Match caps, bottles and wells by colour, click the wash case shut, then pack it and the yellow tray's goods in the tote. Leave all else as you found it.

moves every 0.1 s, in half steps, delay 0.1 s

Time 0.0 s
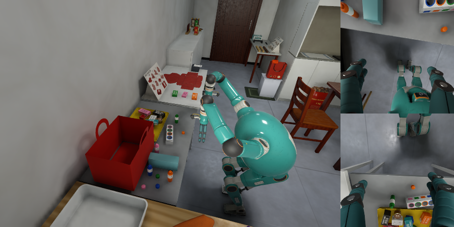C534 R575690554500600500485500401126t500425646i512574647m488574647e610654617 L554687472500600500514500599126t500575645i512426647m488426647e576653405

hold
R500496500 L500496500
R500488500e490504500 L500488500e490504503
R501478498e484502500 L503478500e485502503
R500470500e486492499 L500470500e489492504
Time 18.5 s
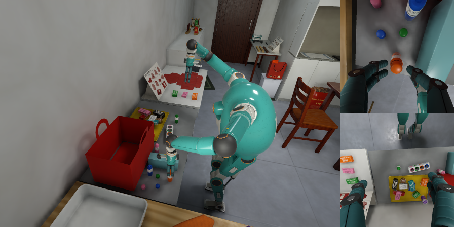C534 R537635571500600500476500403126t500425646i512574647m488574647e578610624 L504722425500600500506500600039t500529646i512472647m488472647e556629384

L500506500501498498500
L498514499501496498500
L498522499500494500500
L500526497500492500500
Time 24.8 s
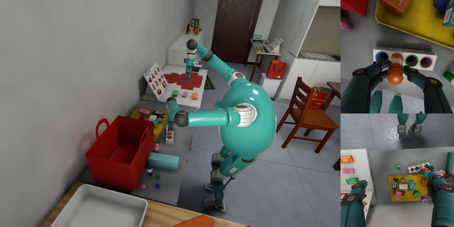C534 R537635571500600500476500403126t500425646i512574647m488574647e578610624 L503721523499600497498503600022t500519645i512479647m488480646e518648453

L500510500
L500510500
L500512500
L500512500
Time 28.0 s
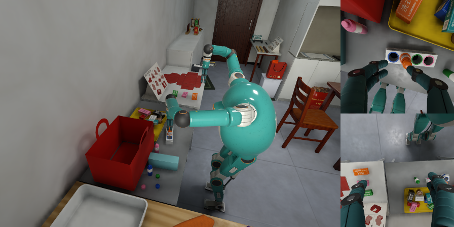C534 R572650602500600500476500403126t500425646i512574647m488574647e632611643 L501710513499600497498503600040t500529646i512472647m488472646e518642445

L485490401500514500500
L486496399500518500500
L487502398498522499500
L489504399500526500500
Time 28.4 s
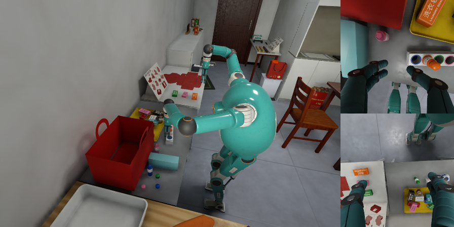C534 R572650602500600500476500403126t500425646i512574647m488574647e632611643 L498708491499600497509503600040t500529646i512472647m488472646e522639426

L490508400501528498500e540484424
L490510400500528497500
L489510399500530500500
L489516399500530500500
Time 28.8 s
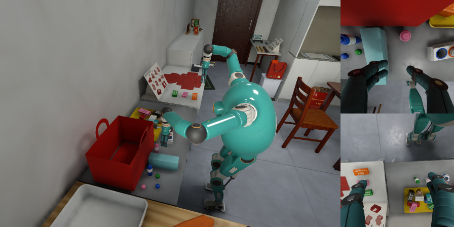C534 R572650602500600500476500403126t500425646i512574647m488574647e632611643 L496710469499600498530502595040t500529646i512472647m488472646e531635408

L485518401500532500500
L484524405500532500500
L480532407500534500500
L475542413500534500500
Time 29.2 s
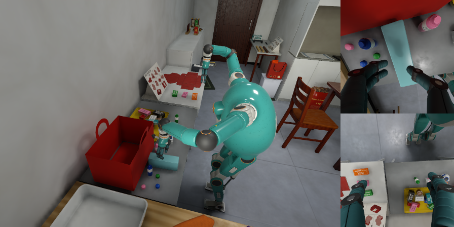C534 R572650602500600500476500403126t500425646i512574647m488574647e632611643 L493714447499600499552501585040t500529646i512472647m488472646e541635396

L468556428500534500500
L465568441500534500500
L473568460500526500500e487528510
L483558476500514500500
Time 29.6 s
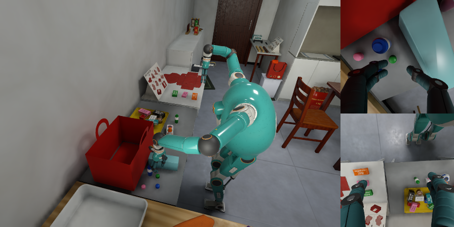C534 R572650602500600500476500403126t500425646i512574647m488574647e632611643 L486727432500600500572500570040t500529646i512472647m488472646e543639393

L492534491500506500500
L498514499
hold
hold
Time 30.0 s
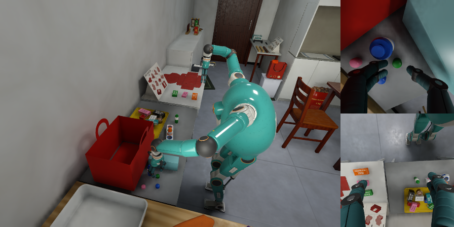C534 R572650602500600500476500403126t500425646i512574647m488574647e632611643 L484734430500600500575500566040t500529646i512472647m488472646e541643395

hold
L500516500
L499532502
L499534502
L502528501
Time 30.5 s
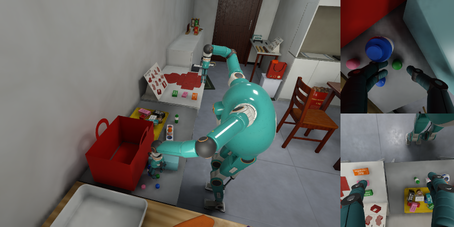C534 R572650602500600500476500403126t500425646i512574647m488574647e632611643 L484737430500600500575500567040t500529646i512472647m488472646e541645396

L501516498
hold
hold
hold
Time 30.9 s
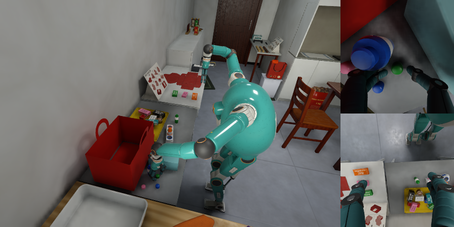C534 R572650602500600500476500403126t500425646i512574647m488574647e632611643 L484741430500600500575500567040t500529646i512472647m488472646e540647397

Lt500495500i500505500m500504500
hold
Lt500495500i500505500m500504500
Lt500495500i500505500m500504500
Lt500495500i500505500m500504500
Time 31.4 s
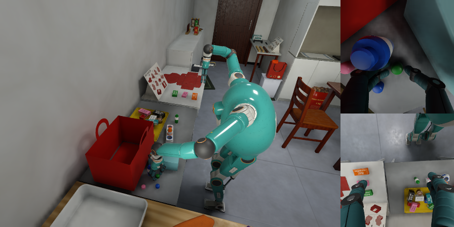C534 R572650602500600500476500403126t500425646i512574647m488574647e632611643 L484741430500600500575500567030t500524646i512477647m488476646e540647397

Lt500495500i500505500m500504500
Lt500495500i500505500m500504500
Lt500495500i500505500m500504500
Lt500499500i500501500m500504501
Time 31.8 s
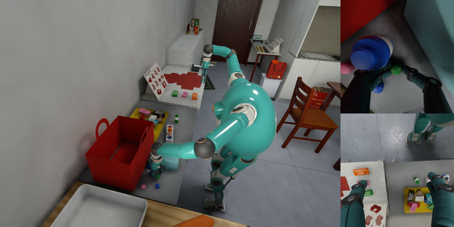C534 R572650602500600500476500403126t500425646i512574647m488574647e632611643 L484741430500600500575500567020t500518646i512482647m488480646e540647397

Lm500501500
Lt500493497i500506498m500504498
Lt500486495i500510497m500507497
hold
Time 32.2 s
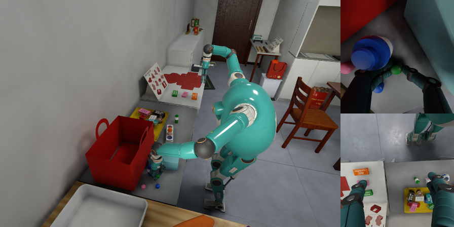C534 R572650602500600500476500403126t500425646i512574647m488574647e632611643 L484741430500600500575500567018t500518646i512483647m488482646e540647397

Li500510497m500508498
L499494502m500508497
L500480503i500510496
L506460505t500489496
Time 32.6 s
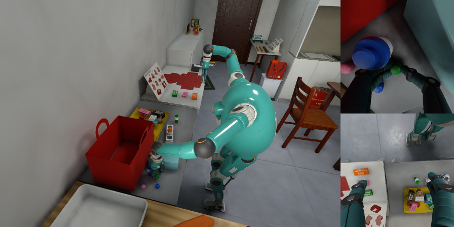C534 R572650602500600500476500403126t500425646i512574647m488574647e632611643 L484740430500600500575500567016t500516645i512483647m488482646e540647397

L517440508502500501500
L527426517
L537420527
L539426547503500500500t500488495m500509497
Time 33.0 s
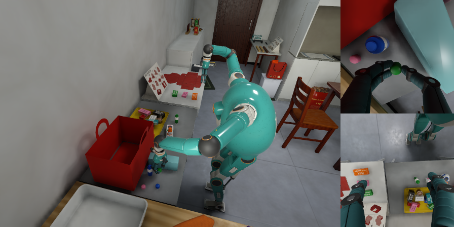C534 R572650602500600500476500403126t500425646i512574647m488574647e632611643 L488729432499600500575501567016t500516646i512483647m488482646e544640393

L535442569t500486494i500511496m500510497
L531458586t500488495i500510496m500509497e482486519
L526474595t500489496i500510497m500508498e468496531
L521482599502500501500
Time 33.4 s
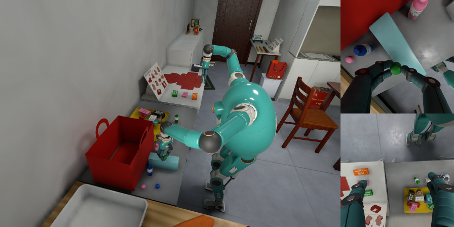C534 R572649602500600500476500403126t500425646i512574647m488574647e632611643 L496714449498600502575500567016t500516645i512483647m488482646e544634393

L521492602
R500496500 L517488601
L518496602
L518498602501500498500
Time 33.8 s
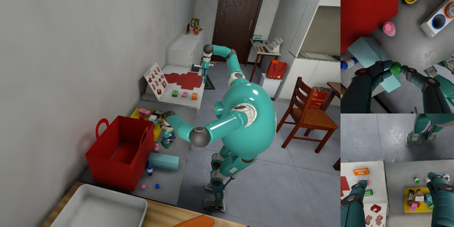C534 R572650602500600500476500403126t500425646i512574647m488574647e632611643 L500712469498600502575500566016t500516645i512483647m488482646e534636403

L517498603e456512577
L517498603e459508583
L517498601
L518500602
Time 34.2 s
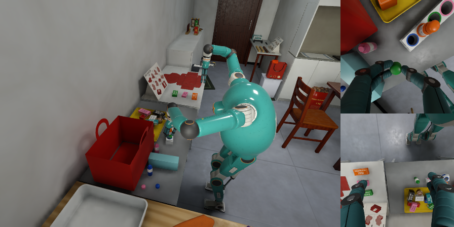C534 R572650602500600500476500403126t500425646i512574647m488574647e632611643 L505712494498600502575500566016t500516645i512483647m488482646e525639420

L517498603
L518498602
L518498602500500500500
L517498601
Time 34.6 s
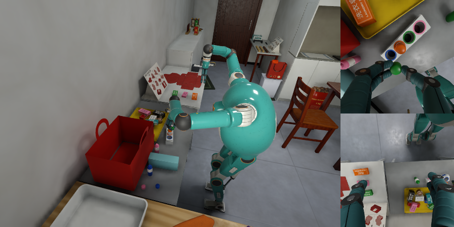C534 R572650602500600500476500403126t500425646i512574647m488574647e632611643 L509712517498600502575500566016t500516645i512483647m488482646e519643440

L520500600
L520500600500500500500
L518500602498500499500
L520500603
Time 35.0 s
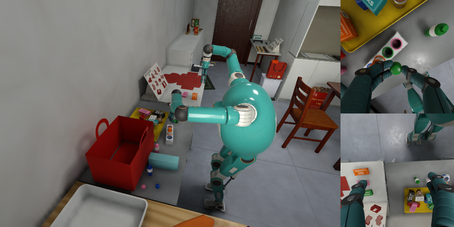C534 R572650602500600500476500403126t500425646i512574647m488574647e632611643 L512711539499600501575500566016t500516645i512483647m488482646e519645462

L520500600
L520500600t500488495i500511496m500510496
L520504600500500500500
L517510585t500487495i500512496
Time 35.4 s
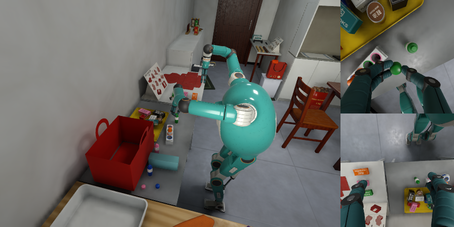C534 R572650602500600500476500403126t500425646i512574647m488574647e632611643 L517712562500600500575500566016t500516645i512483647m488482646e525646485

L513518561t500485494i500513495m500511496
L505518535t500487495i500511496m500510497
L500512513t500489496i500509497m500508498
hold
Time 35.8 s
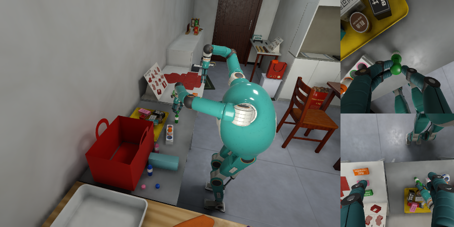C534 R572650602500600500476500403126t500425646i512574647m488574647e632611643 L519715574500600500575500566016t500516645i512483647m488482646e535648501

L498502499
Lm500509497
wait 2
L500502500
L500508500
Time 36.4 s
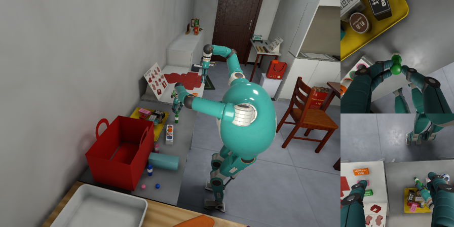C534 R572650602500600500476500403126t500425646i512574647m488574647e632611643 L519715574499600500575500566016t500516646i512483647m488482646e535648501

L499512502
L498512503
L500510503
L499510502
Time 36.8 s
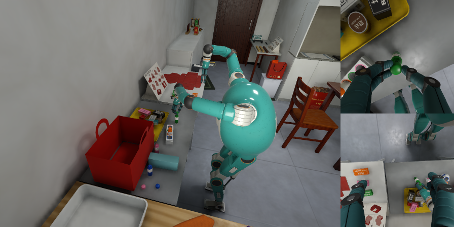C534 R572650602500600500476500403126t500425646i512574647m488574647e632611643 L519717574499600500575500567016t500516646i512483647m488482646e536649502

L499510502
L499510502
L499512502
L500512500498500499500
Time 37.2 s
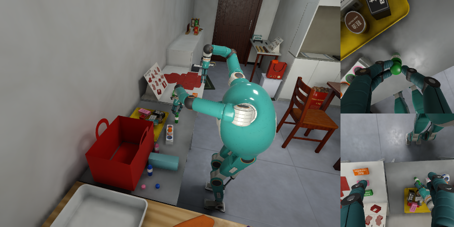C534 R572650602500600500476500403126t500425646i512574647m488574647e632611643 L518719574499600500575500566016t500516646i512483647m488482646e536650502

L500512500
L500512500
L500512500
L500514500t500488495i500511496m500510496
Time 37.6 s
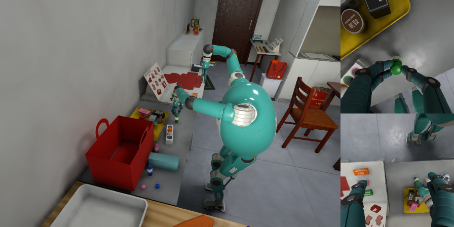C534 R572650602500600500476500403126t500425646i512574647m488574647e632611643 L518722574500600500575500566016t500516646i512483647m488482646e538652504

L500498500t500485494i500512496m500511496
hold
hold
L498500499
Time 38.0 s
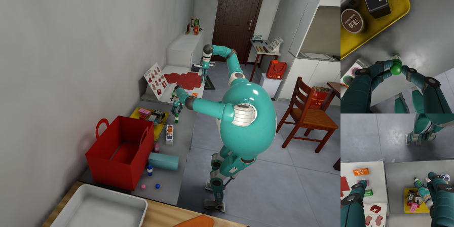C534 R572650602500600500476500403126t500425646i512574647m488574647e632611643 L519722575500600500575500566016t500516645i512484647m488482646e538652503

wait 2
Lt500493497i500506498m500506498
Lt500501500i500501500m500501500
Lt500501500i500498500m500499500
Lt500502500i500497500m500497500
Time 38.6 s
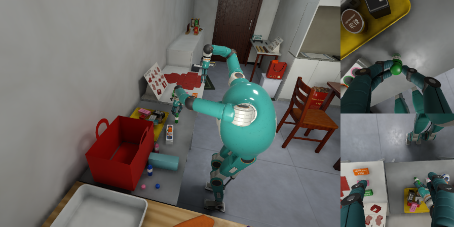C534 R572650602500600500476500403126t500425646i512574647m488574647e632611643 L518722574500600500575500566017t500517645i512483647m488482646e537652503

Lt500503500i500496500m500496500
Lt500509500i500492500m500491500
Lt500510500i500491500m500491501
Lm500495501
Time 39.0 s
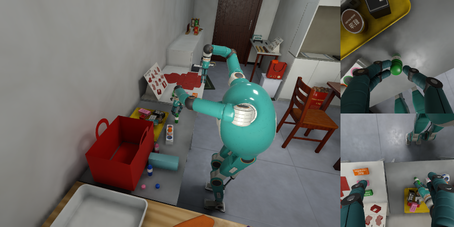C534 R572650602500600500476500403126t500425646i512574647m488574647e632611643 L518722574500600500575500566026t500522646i512479647m488477646e537652503

hold
Li500499500
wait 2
L500502500
hold
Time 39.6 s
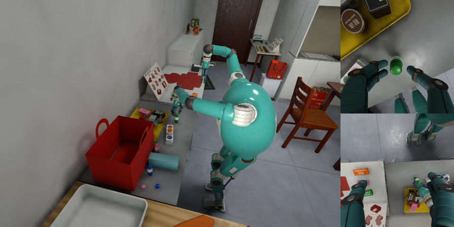C534 R572650602500600500476500403126t500425646i512574647m488574647e632611643 L518722574500600500575500566040t500529646i512472647m488472647e537652503

L500504500
L501510498
L500520497
L500526497
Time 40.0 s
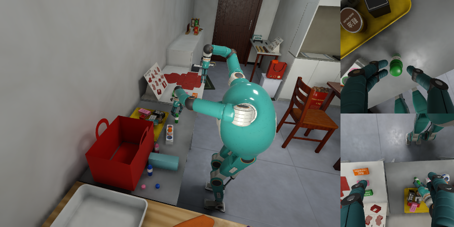C534 R572650602500600500476500403126t500425646i512574647m488574647e632611643 L518724574500600500575500566040t500529646i512472647m488472647e538652503

L500524497
L500520497
L498514499
L500506500502502501500
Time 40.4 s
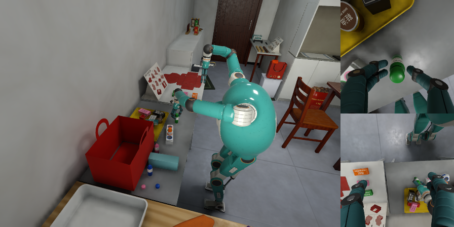C534 R572650602500600500476500403126t500425646i512574647m488574647e632611643 L518728573500600500575500566040t500529646i512472647m488472647e538655503

hold
L500500500500500500500
hold
hold
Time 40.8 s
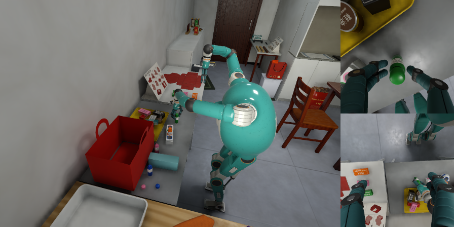C534 R572650602500600500476500403126t500425646i512574647m488574647e632611643 L518729574500600500575500566040t500529646i512472647m488472647e538655503

Lt500495500i500505500m500506500
hold
Lt500495500i500505500m500506500
Lt500495500i500506500m500506500
Lt500495500i500505500m500506500
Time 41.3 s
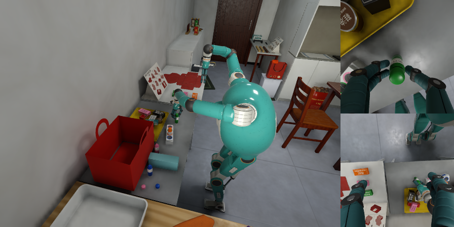C534 R572650602500600500476500403126t500425646i512574647m488574647e632611643 L518729574500600500575500566030t500525646i512476647m488477647e538655503

Lt500495500i500506500m500506500
Lt500499500i500501500m500501500
Lt500493498i500505498m500505498
Lt500487495i500509496m500509496
Lt500483493i500512495m500512495
L500494500m500511496
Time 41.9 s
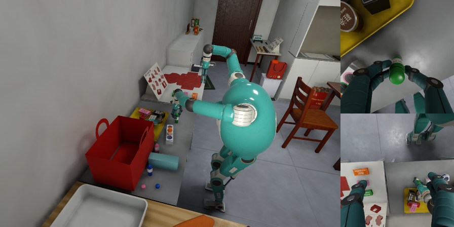C534 R572650602500600500476500403126t500425646i512574647m488574647e632611643 L518729574500600500575500566023t500521646i512480647m488482647e538655503

L498480499i500512496m500512496
L494462488500504500500
L488446470500508500500
L480440448500514500500
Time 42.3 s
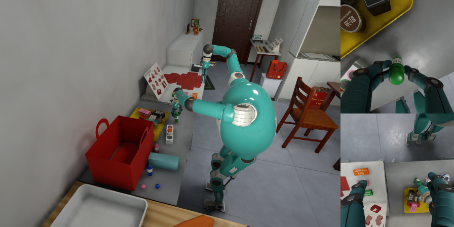C534 R572650602500600500476500403126t500425646i512574647m488574647e632611643 L518725573499600500576500565021t500520645i512481646m488482646e536653501

L472444429500518500500
L466456414500518500500
L464468407500518500500
L464482404498518499500
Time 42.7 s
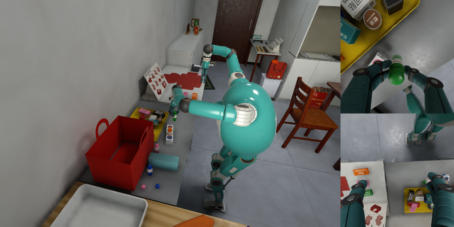C534 R572650602500600500476500403126t500425646i512574647m488574647e632611643 L512713558499600501583501555021t500520645i512481646m488482646e525646485

L464494404498516499500
L468510418498510499500
L479524443498506499500
L489526468
